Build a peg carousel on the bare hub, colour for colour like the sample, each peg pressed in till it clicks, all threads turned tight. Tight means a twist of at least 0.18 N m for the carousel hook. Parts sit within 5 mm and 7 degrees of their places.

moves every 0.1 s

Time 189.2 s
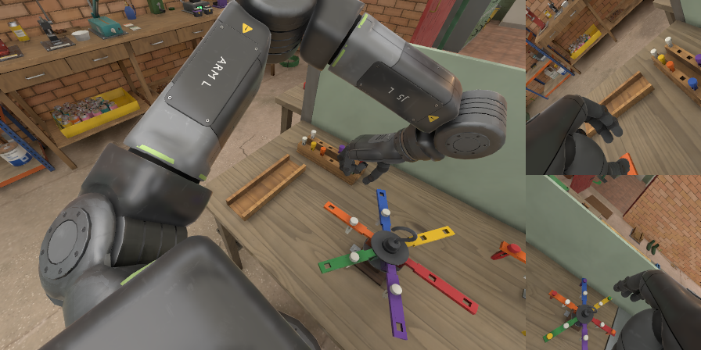C549 R630517256500600500571500571096t515488623i521606624m504606625r487607622l472604602e625524184 L559591337499600499565500424027t515474625i524432625m506432625r490460566l478461559e509514338 E545548

L488511551501525499500e466507522
L488511550501524499500e464512523
L488512551500524500500e463511520
L488512551500525499500e461512518
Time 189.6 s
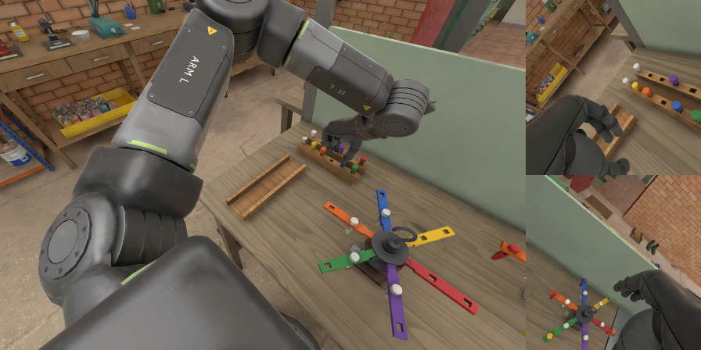C549 R630517256500600500571500571096t515488623i521606624m504606625r487607622l472604602e625523184 L554597359499600499533499406027t515474625i524432625m506432625r490460566l478461560e493517347 E545548

L488512551501525499500e458521519
L488513551501524499500e459524517
L489514550500524499500e460526514
L489514551500524499500e463527511
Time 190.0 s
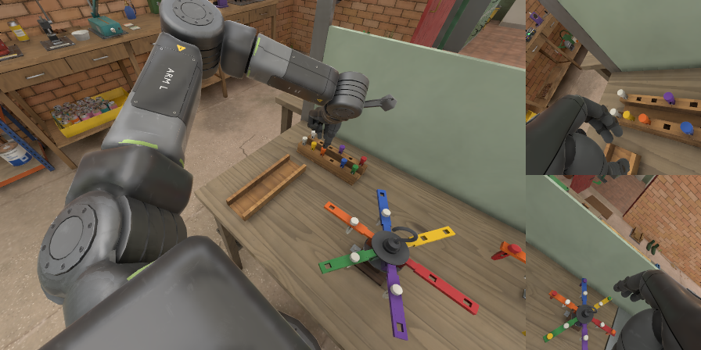C549 R630517256500600500571500571096t515488623i521606624m504606625r487607622l472604602e625524184 L550603381499600499497499400027t515474625i524432625m506432625r490460566l478461560e476527353 E545548

L488515551501524499500e468523507
L489515550501524499500e475518504
L489516549500523499500e483517503
L490518544500521499500e489516502
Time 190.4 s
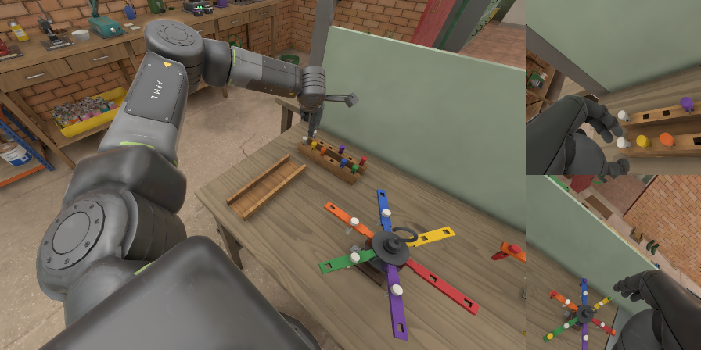C549 R630517256500600500571500571096t515488623i521606624m504606625r487607622l472604602e625523184 L545610402499600499463499407027t515474625i524432625m506432625r490460566l478461560e465535355 E545548

L492520536501517498500
L496520522501510498500
L499517509500504499500
L500510501
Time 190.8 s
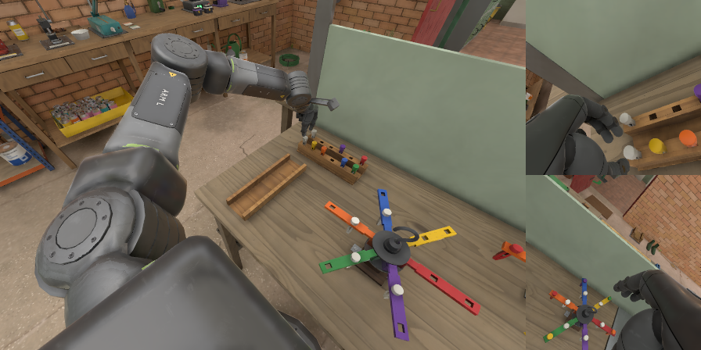C549 R630517256500600500571500571096t515488623i521606624m504606625r487607622l472604602e625523184 L543618411500600499451499413027t515474625i524432625m506432625r490460566l478461560e465540356 E545548

hold
hold
hold
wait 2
L500499499
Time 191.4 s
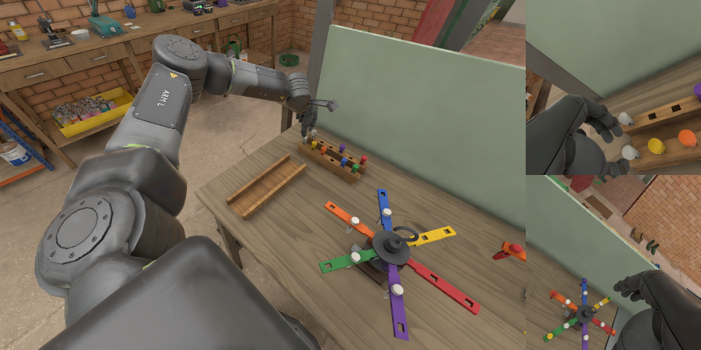C549 R630517256500600500571500571096t515488623i521606624m504606625r487607622l472604602e625523184 L543618411500600499451500413027t515474625i524432625m506432625r490460566l478461560e465541356 E545548

L501499499
hold
hold
hold
L499505499
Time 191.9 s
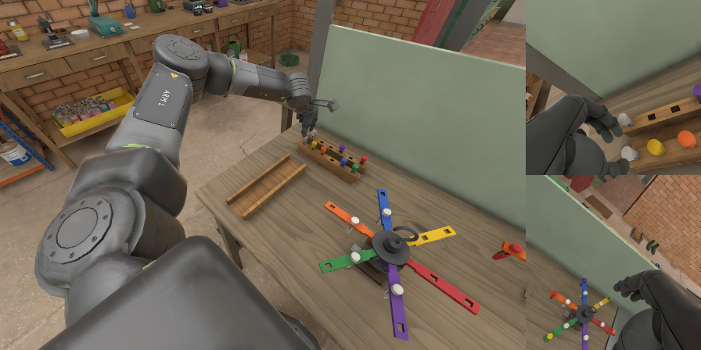C549 R630517256500600500571500571096t515488623i521606624m504606625r487607622l472604602e625523184 L544618411500600499451500413027t515474625i524432625m506432625r490460566l478461560e465541356 E545548

L498512499
L499514499
L499512499t500496500i500503500m501502500
L499508499t500494500i500505500m501504500
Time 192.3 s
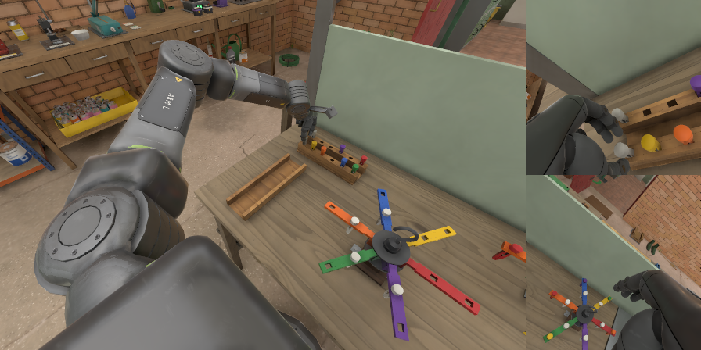C549 R630517256500600500571500571096t515488623i521606624m504606625r487607622l472604602e625523184 L544624410500600499451499413026t515473625i524433625m506432625r490460566l478461560e467544357 E545548

L499503499t500494500i500505500m500504500
Lt500494500i500505500m500505500
Lt500495500i500505500m500505500
Lt500495500i500505500m500505500
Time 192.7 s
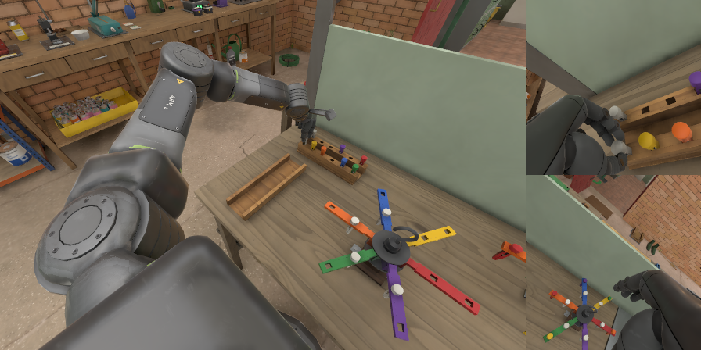C549 R630517256500600500571500571096t515488623i521606624m504606625r487607622l472604602e625523184 L544625410500600499451500413013t515467625i524439626m507438625r490460566l478461560e467544357 E545548

Lt500497499i500501500m500501500
Lt501492497i499502499m500502499r500500499l501500499
L500498500t501487496i499504498m499504498r500500497l501500497
L500490499t501486496i499506498m499506497
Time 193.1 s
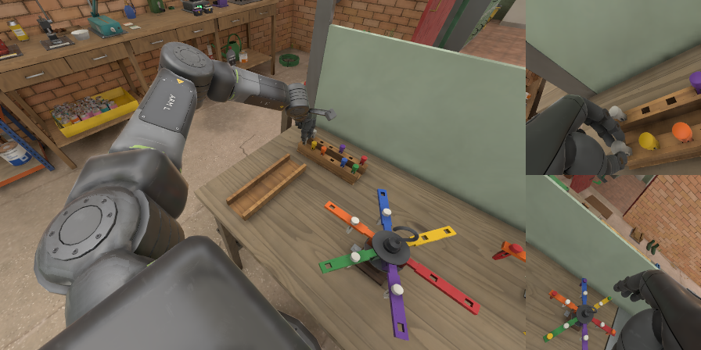C549 R630517256500600500571500571096t515488623i521606624m504606625r487607622l472604602e625523184 L544625411500600499451499413011t515465624i524440626m506438626r490460565l479461558e467544357 E545548

L500479499i499507498r500500497l500500497
L499467499m500507497r500500497
L499460497500499500500r500500497l500500498
L502460487500493500500r500500497l501499498
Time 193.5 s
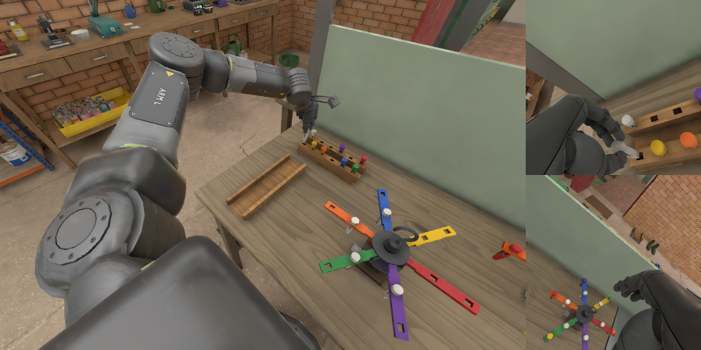C549 R630517256500600500571500571096t515488623i521606624m504606625r487607622l472604602e625523184 L543613410500600500451500413010t515465625i524440626m506438625r490460561l479461555e463539356 E545548

L504464475500486500500
L506472462500479500500r500499497l500499498
L507478452500473500500
L508480448500470501500
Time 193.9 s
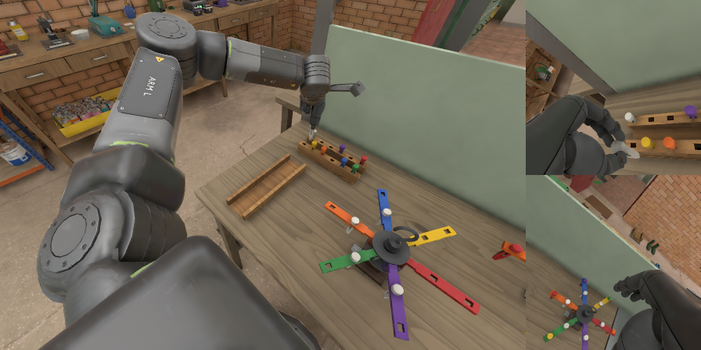C549 R630517256500600500571500571096t515488623i521606624m504606625r487607622l472604602e625523184 L546600396501600500479500402010t515465625i524440626m506438625r490459558l479459553e465531355 E545548

L508481448500469501500r499499498l500499498
L510482448500468501500
L511482449500468501500
L513482448499466500500r500498499
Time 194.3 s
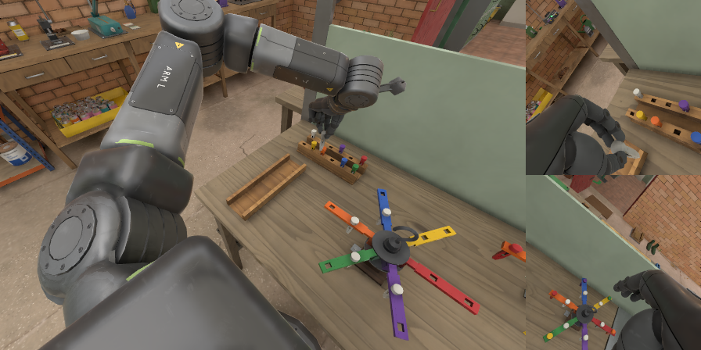C549 R630517256500600500571500571096t515488623i521606624m504606625r487607622l472604602e625523184 L550592374500600501525501403010t515465625i524440625m506438625r490458556l478458551e479525353 E545548

L514482448499465500500e549486485
L515483449499464501500e552479477
L517483450499463501500e551475470
L517484450499462500500e548476466
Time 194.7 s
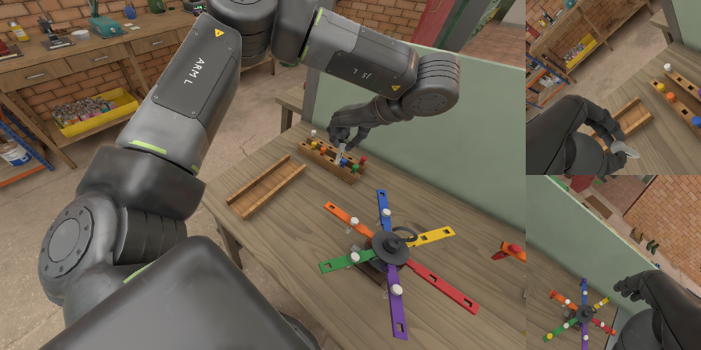C549 R630517256500600500571500571096t515488623i521606624m504606625r487607622l472604602e625523184 L557585353500600501571500429010t515465625i524440625m506438625r490457555l478458551e500517344 E545548

L518482449499461500500e543483467
L518482450499461500500e537494472
L518484451499462500500
L518485451499462500500
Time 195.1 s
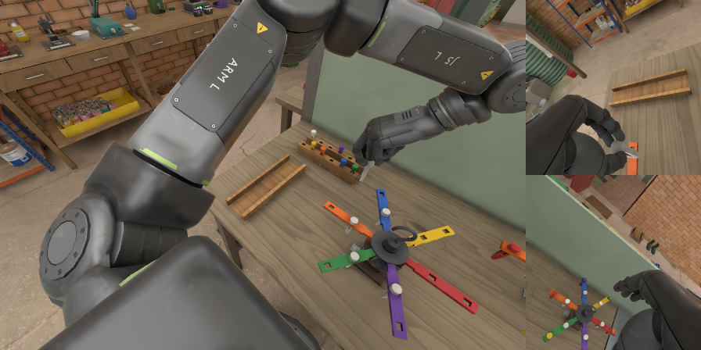C549 R630517256500600500571500571096t515488623i521606624m504606625r487607622l472604602e625523185 L565578332500600501598500479010t515465625i524440625m506438625r490457555l478458551e515513332 E545548

L519486452499462500500
L522489451499462500500
L526492451499462499500
L529495452499462499500e519517489
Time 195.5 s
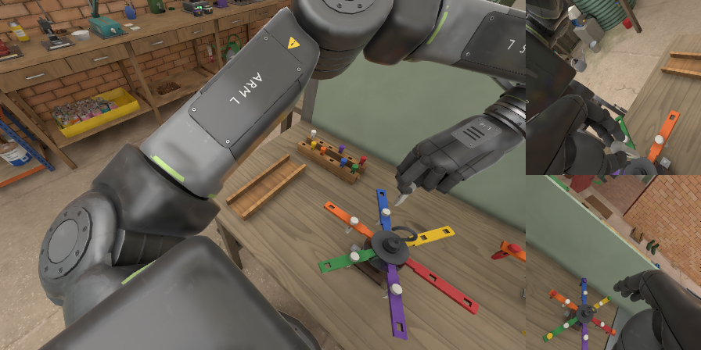C549 R629517256500600500571500571096t515488623i521606624m504606625r487607622l472604602e625523184 L574573311499600501594500534010t515465625i524440625m506438625r490457555l478458551e525515324 E545548

L530497454499463499500e520525494
L531500457499465499500e517528495
L530502460499466499500e515526495
L524506468499473499500e510522497
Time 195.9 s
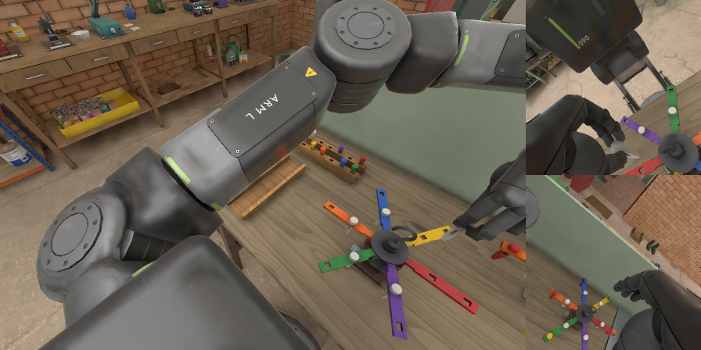C549 R629517256500600500571500571096t515488623i521606624m504606625r487607622l472604602e624523185 L587573293499600501565500576010t515465625i524440625m506438625r490457555l478458551e532525321 E545548

L517511476499481499500e508518498
L509516486499488499500e505518502
L503519494e503517503
L500521499e503517503
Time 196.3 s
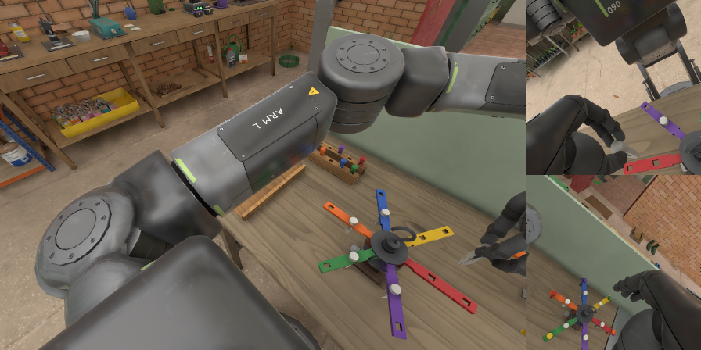C549 R629517256500600500571500571096t515488623i521606624m504606625r487607622l472604602e625523185 L593580286499600500549500587010t515465625i524440625m506438625r490457555l478458551e534532322 E545548

L499522500e502518504
L499521500e501519503
L499520500500499500500
L498521500
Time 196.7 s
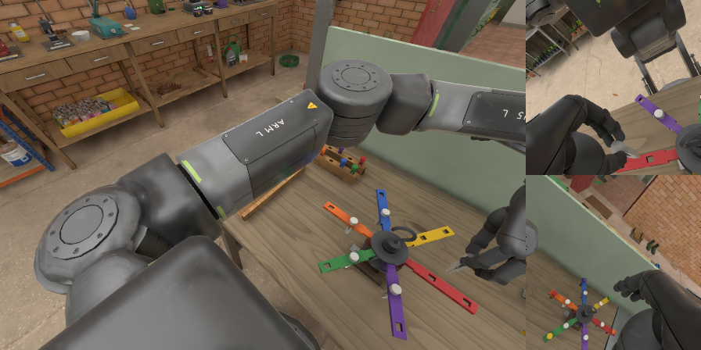C549 R629517256500600500571500571096t515488623i521606624m504606625r487607622l472604602e625523185 L593590286499600500549500587010t515465625i524440625m506438625r490457555l478458551e535540323 E545548

L498521500
L498519500
L499515500e500513500
L499509500
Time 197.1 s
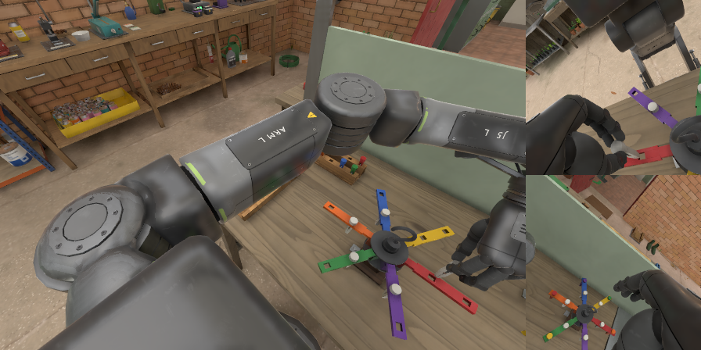C549 R629517256500600500571500571096t515488623i521606624m504606625r487607622l472604602e625523185 L593598286499600500549500587010t515465625i524440625m506438625r490457555l478458551e535545324 E545548

hold
L498499499
hold
Lt500485495i498508497m500508497
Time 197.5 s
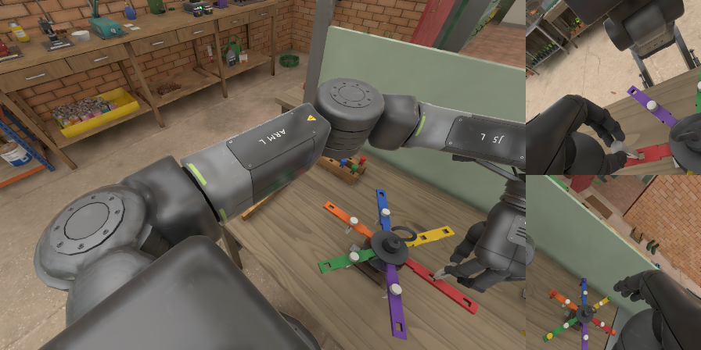C549 R629517256500600500571500571096t515488623i521606624m504606625r487607622l472604602e625523185 L593599286499600500549500587010t515465625i524440625m506438625r490457555l478458551e535546324 E545548

Lt501482493i498510496m500510496
Lt501481493
hold
Lt501484494i498508497m499509496
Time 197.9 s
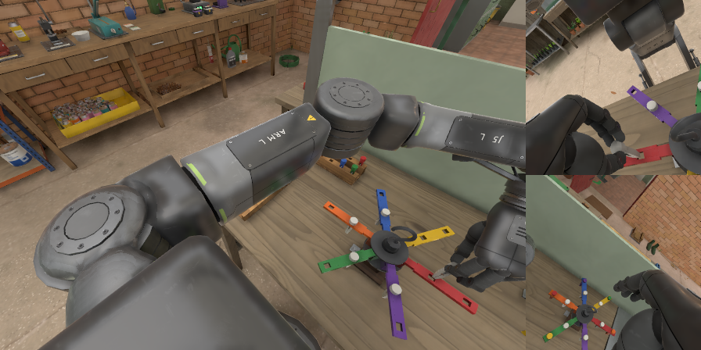C549 R629517256500600500571500571096t515488623i521606624m504606625r487607622l472604602e625523185 L593599286499600500549500587010t514464624i524441625m507438625r490457555l478458551e535546324 E545548

Lt501487496i498506498m499508497
Lt502487496
hold
hold
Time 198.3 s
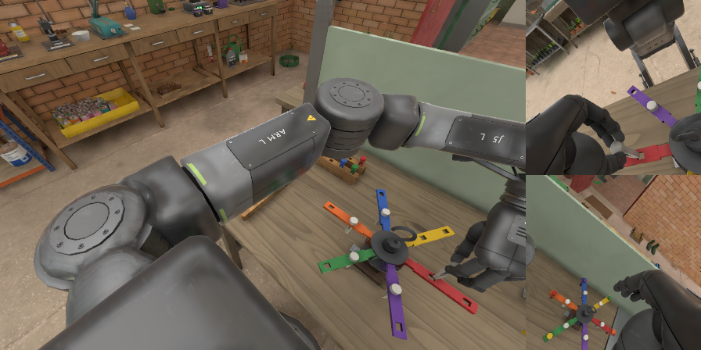C549 R629517256500600500571500571096t515488623i521606624m504606625r487607622l472604602e625523185 L593599286499600500549500587010t514465625i523441625m506439625r490457555l478458551e535546324 E545548

L498499500
L497499501
hold
hold
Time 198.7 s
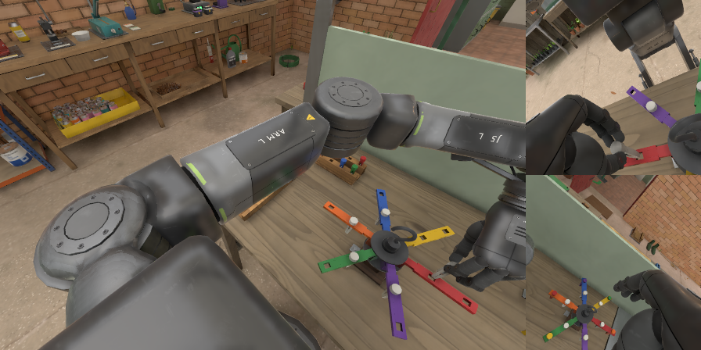C549 R629517256500600500571500571096t515488623i521606624m504606625r487607622l472604602e625523185 L593599286499600500549500587010t514465625i523441625m506439625r490457555l478458551e534546324 E545548

hold
hold
L498500500500500499500
L497503500
L497507500
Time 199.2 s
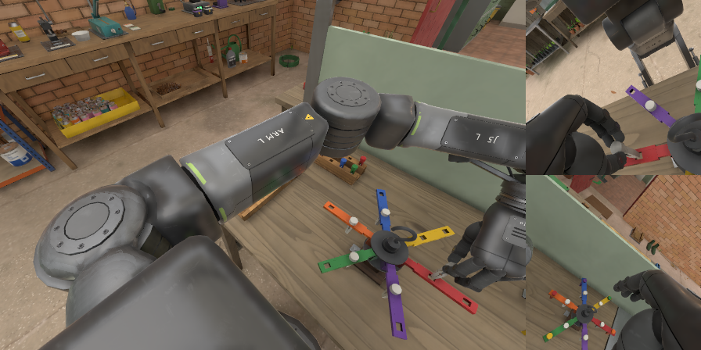C549 R629517256500600500571500571096t515488623i521606624m504606625r487607622l472604602e625523185 L592600286500600500549500587010t514465625i523441625m506439625r490457555l478458551e534546325 E545548

L498512500
L499516500
L499518501e500516499
L499519501500499500500e500520499
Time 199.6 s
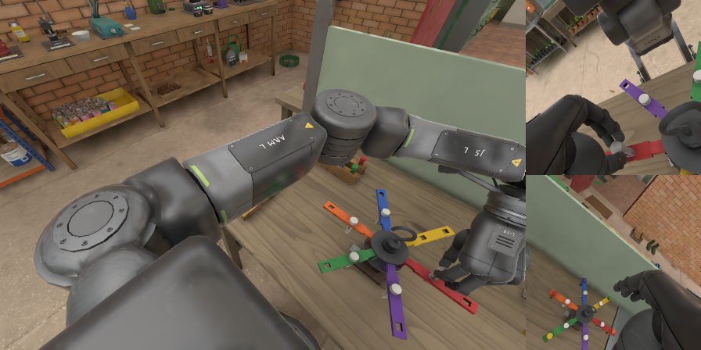C549 R629517256500600500571500571096t515488623i521606624m504606625r487607622l472604602e624523185 L592608286500600500549500587010t514465625i523441625m506439625r490457555l478458551e534551325 E545548

L499519501499498500500e500518499
L499518501500498500500
L500516500501499501500
L500513498503500502500
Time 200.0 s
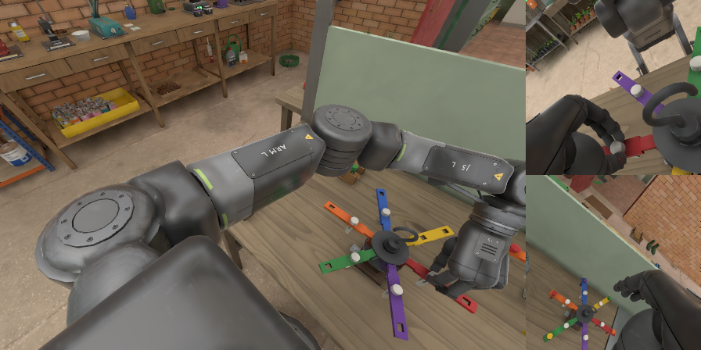C549 R629517256500600500571500571096t515488623i521606624m504606625r487607622l472604602e625523185 L593615286499600500547501588010t514465624i523441625m506439625r490457555l478458551e535557324 E545548

L500511498503500502500
L500511499503500502500t502484495i499507498m500508497
L499511500t503481493i499508497
Lt503479492i499508497m500508497
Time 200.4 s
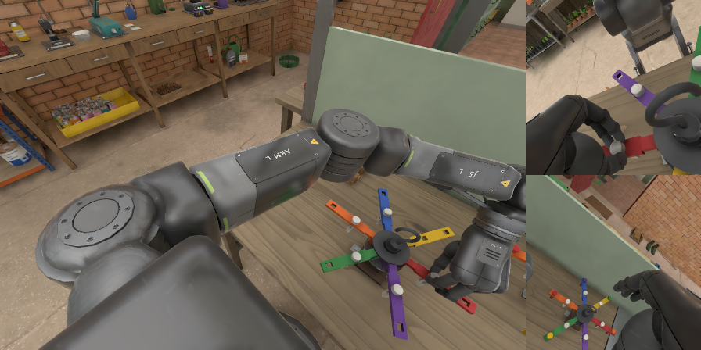C549 R630517256500600500571500571096t515488623i521606624m504606625r487607622l472604602e625524185 L594616286497600503547499588010t515466625i524442624m506440624r490457555l478458551e537557321 E545548

hold
L499509501500500500500
L498501502498500498500
L497493503497500497500
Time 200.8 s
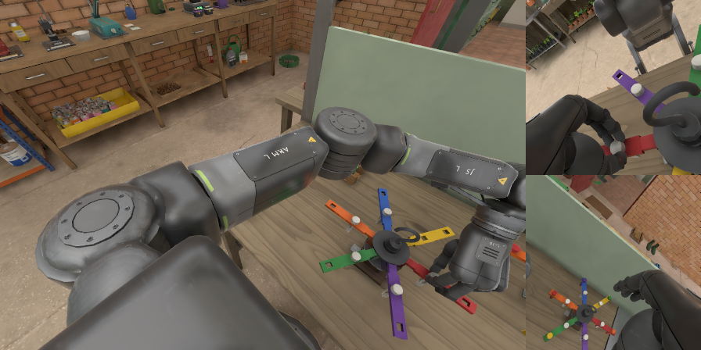C549 R630517256500600500571500571096t515488623i521606624m504606625r487607622l472604602e625524185 L593615286499600501547500588010t515465624i524442625m507439624r490457555l478458551e536557322 E545548

L496489503497500497500
L496488503t502483494i498508498m499508497
L497491500500500500500t502481493i498509497m499509496
Lt502480493m499510496
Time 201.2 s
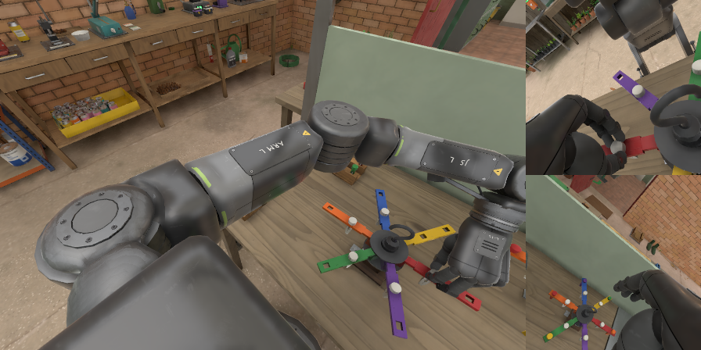C549 R629517256500600500571500571096t515488623i521606624m504606625r487607622l472604602e625523184 L592613287500600500547500588010t515465624i524441625m506439625r490457555l478458551e534556325 E545548

L499496499i498510496
hold
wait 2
L500499499
L500501498t501485495i498507497m500507497
